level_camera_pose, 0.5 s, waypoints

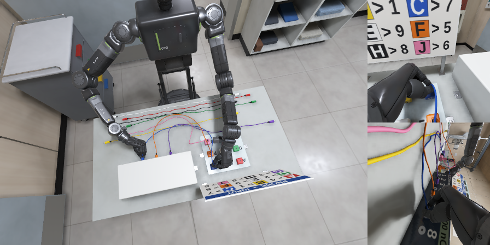R -285 959 164, 17 56 -81, 98 0 21, 0, tips 19 38 125, 16 53 125, 6 44 64, -10 41 57, -21 41 52. L 125 932 108, -52 83 -22, -36 2 93, 0, tips 18 -42 125, 17 -49 125, 6 -44 64, -10 -42 58, -22 -41 52. Base. Camera 1003, -4 93 36, 100 5 0
R429740291517556419598500521000t500500500i500500500m500500500r500500500l500500500 L531733277448583478464502593000t500500500i500500500m500500500r500500500l500500500 B500500500

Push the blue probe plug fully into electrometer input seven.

R429738286516554418598500519000t496516495i502489496m500501499r500502499l501500500 L532737278449584480464500593001t498486495i502512495m500499499r500499499l500499499
